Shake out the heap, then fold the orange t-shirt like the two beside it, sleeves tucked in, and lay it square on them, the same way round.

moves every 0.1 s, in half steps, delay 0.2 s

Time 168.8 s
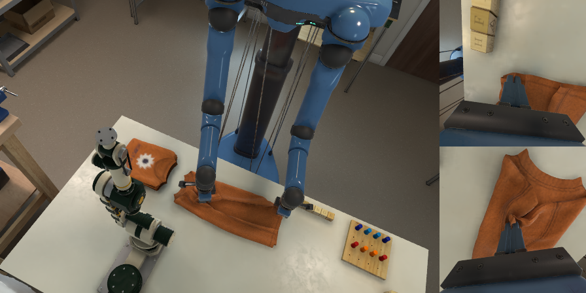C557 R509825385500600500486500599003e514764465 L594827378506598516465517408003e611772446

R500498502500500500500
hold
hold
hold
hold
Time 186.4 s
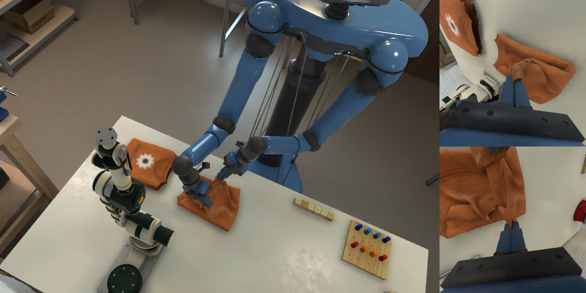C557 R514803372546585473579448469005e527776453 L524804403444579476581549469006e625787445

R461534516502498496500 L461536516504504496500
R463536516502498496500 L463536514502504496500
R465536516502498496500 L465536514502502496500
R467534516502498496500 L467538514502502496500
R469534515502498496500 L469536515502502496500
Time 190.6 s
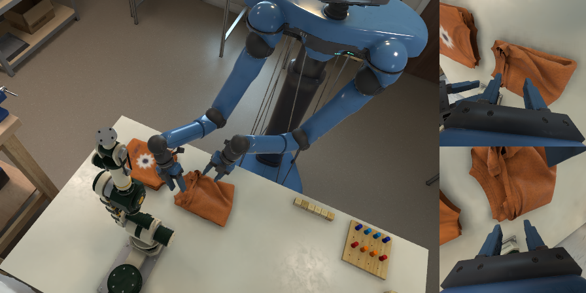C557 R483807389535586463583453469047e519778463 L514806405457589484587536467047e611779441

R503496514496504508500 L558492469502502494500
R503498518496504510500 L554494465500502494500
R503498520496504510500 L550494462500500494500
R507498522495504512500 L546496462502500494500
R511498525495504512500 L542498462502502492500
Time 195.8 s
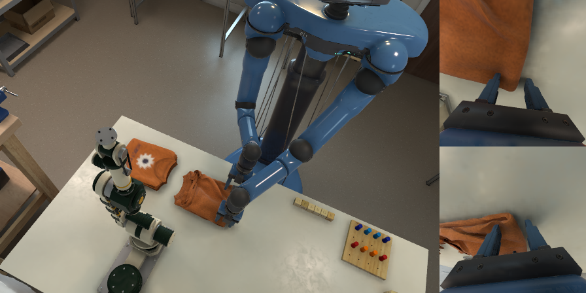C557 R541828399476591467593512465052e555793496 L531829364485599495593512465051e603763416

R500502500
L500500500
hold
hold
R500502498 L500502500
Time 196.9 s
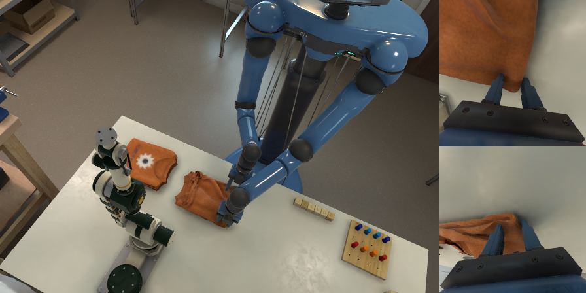C557 R541828399476591467593512465039e555793496 L531829364485599495593513465039e603762416

R498504498 L500504500
hold
R500504500 L500506500
hold
L500506500
R498504498
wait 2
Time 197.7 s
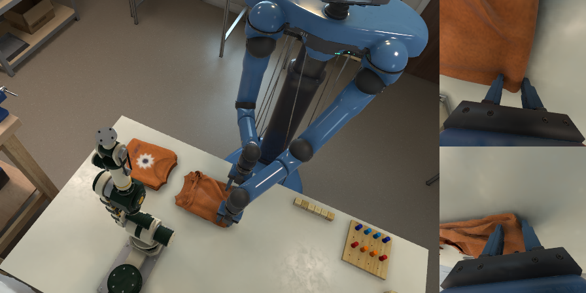C557 R541829399476591467593512465039e555793496 L531830364484599495593513465039e602762416

R500506500
hold
L500508500
R498504498500500498497
R498506498500500498496 L500506500
R498506498500500500490
R500504500502500500495 L500506500498500498492
R500506500
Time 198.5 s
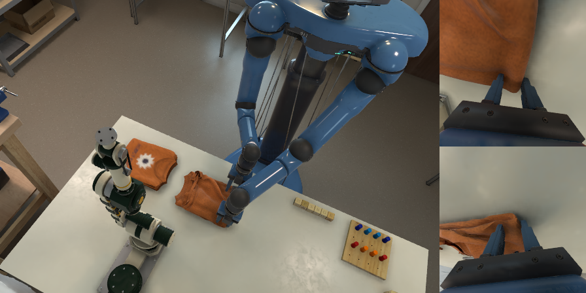C557 R541829399476591467593512465030e555793496 L531830364484599495593513465039e602762416

R500506500500500498500
hold
R500506500500500498493 L502508498500500500493
L502506498
L504506498500500498500
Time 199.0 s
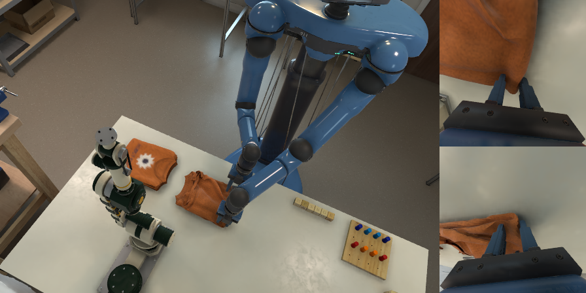C557 R541829399476591467593512465031e555793496 L531830364484599495593513465026e602762416

L502506500
R498508498500500500492 L502506500500500498492
hold
R500506500502500498490 L502506498500500498491
R500506500502500498490
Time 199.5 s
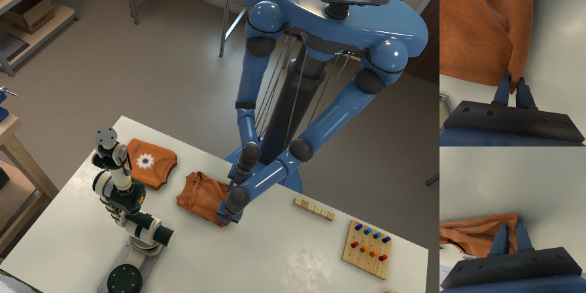C557 R541829398476591466593512465020e555793496 L531829364484599495593513465019e602762416

R498510500500500500494 L500506500500500500494
R498508500500500500494 L500506500500500500494
R498508502502500500495 L500506500500500498495
R498508502 L500506500500502498495
R500508500
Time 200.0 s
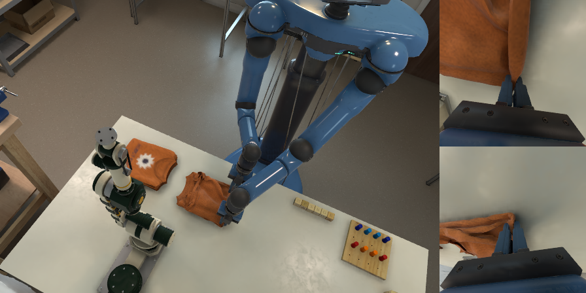C557 R541828398476591466593512465009e555793496 L531829364484599495593513465010e603762416

L500506500500500500500
L500504500
R500506502
hold
hold
hold
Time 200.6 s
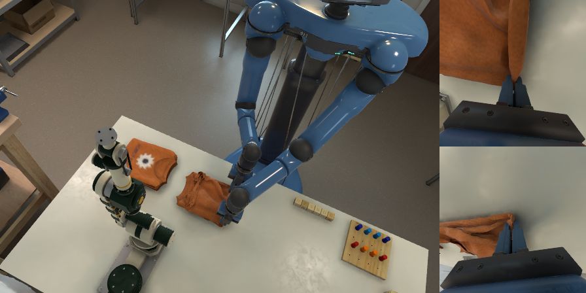C557 R541828399475591467593512465007e555793496 L531829364485599495593513465008e602762416

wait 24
R500494500500500498500 L500490500
R500480502498500496500 L500476502
R500472502498502496500 L498468502
R502466502498502496500 L496462502498500500500
R504462502496500496500 L496458502
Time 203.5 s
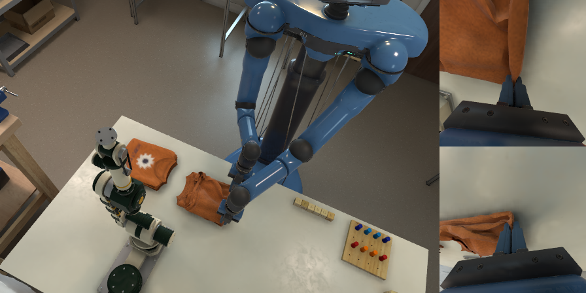C557 R541825399477591466593510465007e555793496 L531826364485599495593513465007e603763416

R502462504496500496500 L498458502498500502500
R500460504494500494500 L496458502498500504500
R498458504492500492500 L494458504498500504500
R496458506492500492500 L492456506496498504500
R496458508494500492500 L492454508496498506500
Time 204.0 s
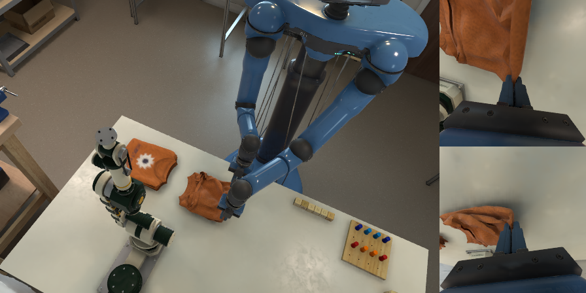C557 R541815400482591462593504464007e555793495 L530814364483598493592514464007e603764417

R496458508494500492500 L492454510498500506500
R496458506492500492500 L492454508498500506500
R496458506490502492500 L494454506496498508500
R498458506490502494500 L496456506496498508500
R498460506490500494500 L496458506496498508500
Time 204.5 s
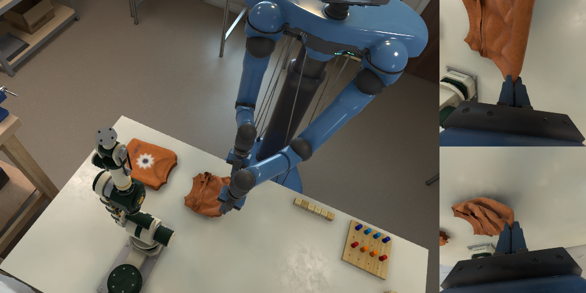C557 R540803401489589456593494464007e555793495 L528801366478597490592518465007e603765419

R498460504490500494500 L496458506496500508500
R498462504492502494500 L496460506496500508500
R500464506492502494500 L496462506496498508500
R500466506492500494500 L498464506496498508500
R500472504494500494500 L498468504496498506500
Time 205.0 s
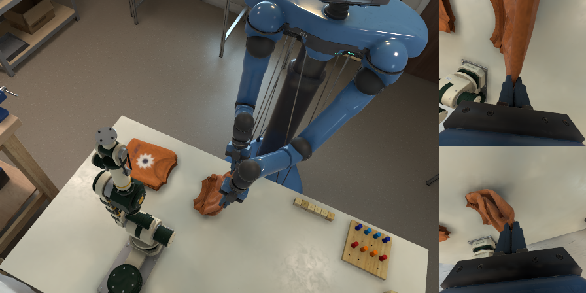C557 R539792403494585448592485464007e555793494 L527790368470594485591523465007e604766420

R500484502496500496500 L498482502
R500494502
L500500500
hold
hold
hold
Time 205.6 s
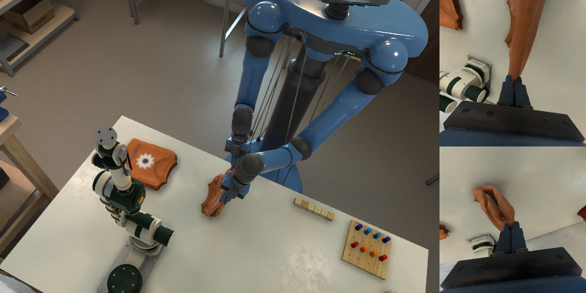C557 R539787404497583445592480465007e554793493 L526785369468593483590525466007e603766420

hold
R500498500
R500494500e500494500 L500494500e502496500
R500482500e500482502 L500480500e502482500
R500466500e500466502 L500466500500500502500e502468500
R502452502e500458498 L500454502e500458500
R502444502e498456492 L502446502e498454498
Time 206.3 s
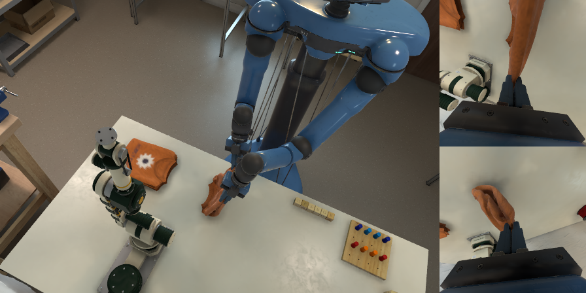C557 R539785403497584445592480465007e554791493 L526782369467593483590525466007e603764420

R500448500e498458492 L500448500e496454498
R500458500e500458500 L500456498e498458498
R500462500e502460504 L500462500e500460500
R500460500e500460502 L500460500e500458500
R500458500e500460502 L500458500e500458500
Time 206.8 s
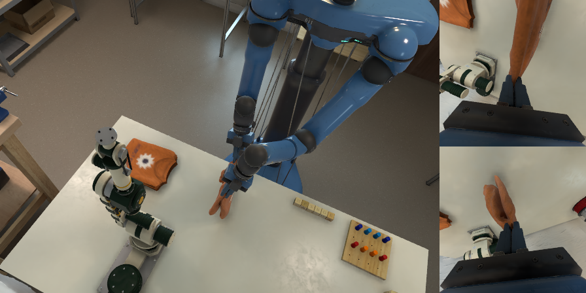C557 R539771404497584445592480465007e554779491 L526768369467593483590526466007e603752420

R500462502e502460506 L500462500e502460500
R502474502e503464512 L500476500e504468502
hold
R500498500 L502498500
L500498500
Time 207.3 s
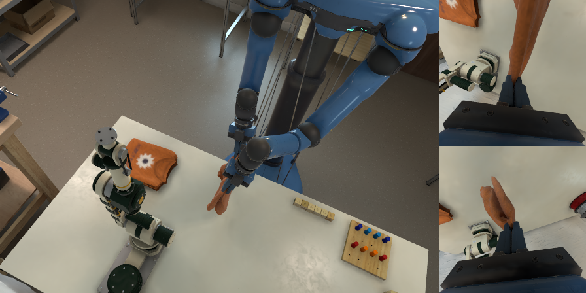C557 R539762404497584445592480465007e554768493 L526760369467593483590526466007e604741420

hold
hold
hold
hold
hold
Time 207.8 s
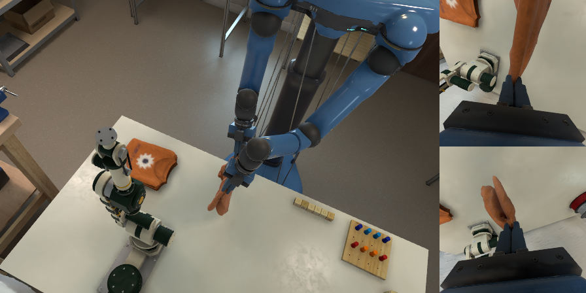C557 R539762403497584445592480465007e554768493 L526760369467593483590526466007e604741421

hold
hold
hold
hold
hold
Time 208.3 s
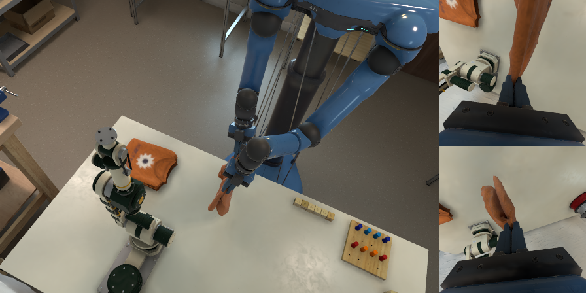C557 R539762403497584445592480465007e554768493 L526760369467593483590526466007e604741421

hold
hold
hold
E499500
E485499
E459498
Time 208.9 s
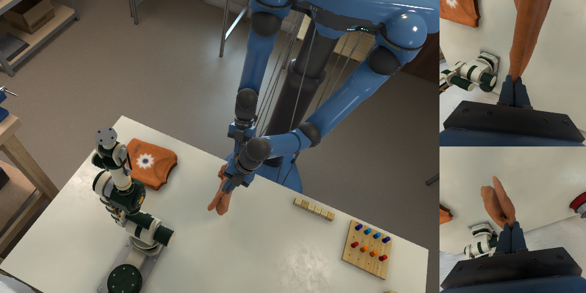C557 R539762403497584445592480465007e554768493 L526760369467593483590526466007e604741421

E425496
E394494
E373493
E366493
E372494
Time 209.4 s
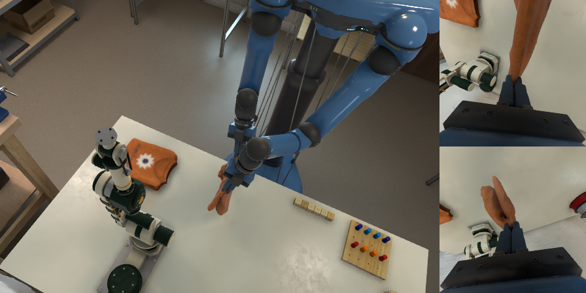C557 R539762403497584445592480465007e554768493 L526760369467593483590526466007e604741421

E393495
E425496
hold
hold
hold
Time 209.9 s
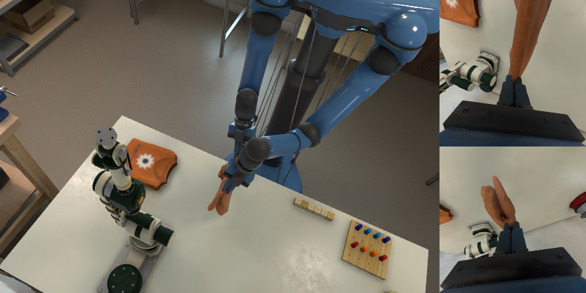C557 R539762403497584445592480465007e554768493 L526760369467593483590526466007e604741421

hold
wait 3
B500498500
B499492500
B498483500
B497473500
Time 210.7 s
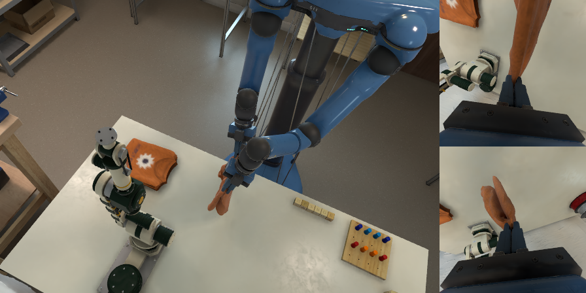C557 R539762403497584445592480465007e554768493 L526760369467593483590526466007e603741421

B496465500
B495458499
B494454499
B494451500
B495451500
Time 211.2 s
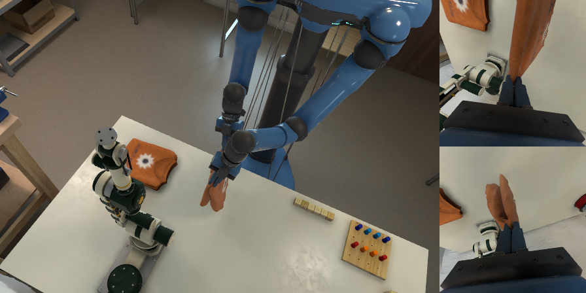C557 R528762409497584445592481465007e540768500 L514760375467593483590526466007e589741428

B495453499
B495457499
B496462500
B497469500
B497478500
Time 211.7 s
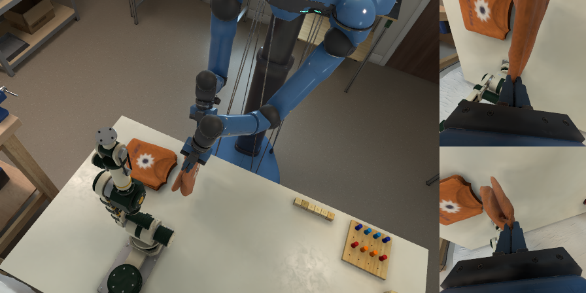C557 R501762423497584445591480465007e517768513 L488760389467593483590526465007e566741440

B498487500
hold
hold
hold
hold
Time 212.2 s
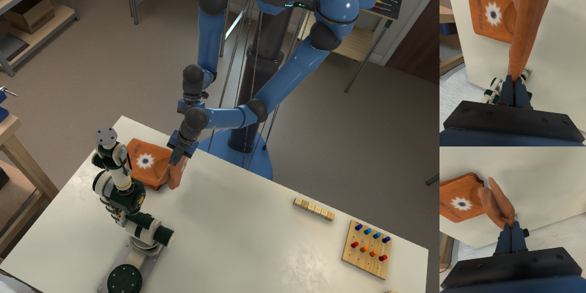C557 R491762429497583445591480465007e507768518 L478760394467593483590526465007e556741445

hold
hold
hold
hold
hold
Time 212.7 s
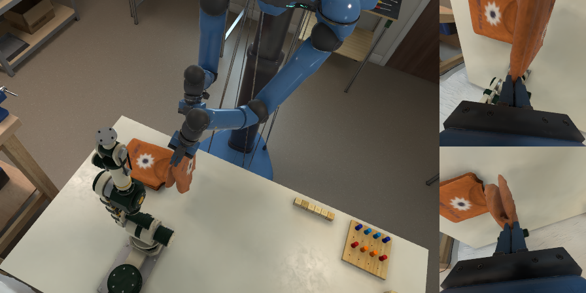C557 R492762428497584445591480465007e507768517 L479760394467593483590526465007e556741445

hold
hold
hold
hold
hold
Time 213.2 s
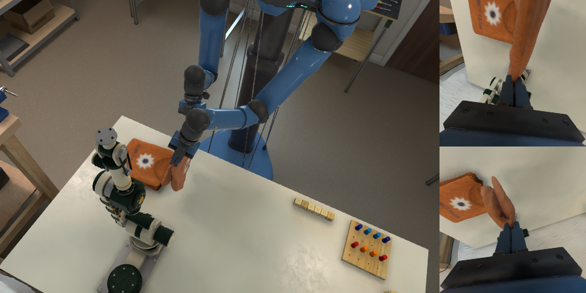C557 R492762428497584445591480465007e507768517 L479760393467593483590526465007e556741445

hold
hold
hold
hold
hold
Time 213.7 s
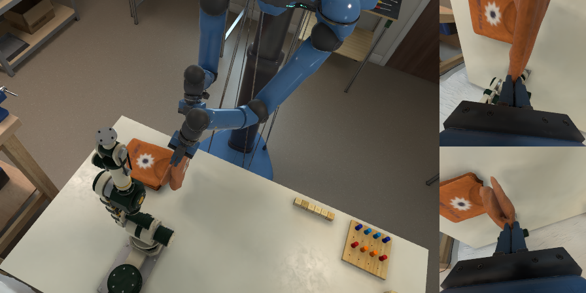C557 R492762428497584445591480465007e507768517 L479760394467593483590526465007e556741445

hold
hold
hold
hold
hold
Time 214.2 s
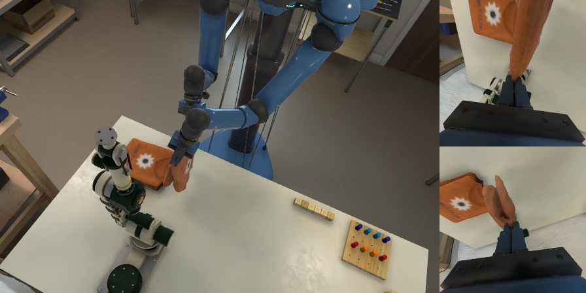C557 R492762428497584445591480465007e507768517 L479760394467593483590526465007e556741445

hold
hold
hold
hold
hold
